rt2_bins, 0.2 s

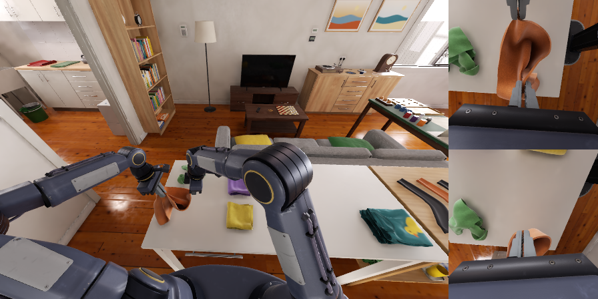R 423 160 1017, 0 21 -98, -98 -18 -4, 2. L 403 294 1022, 0 -21 -98, -100 0 0, 6. Base. Camera 57 7 1596, 75 4 -66, 5 -100 0

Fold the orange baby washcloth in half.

0 128 125 129 128 128 127 255 128 129 128 128 128 128 238 128 128 128
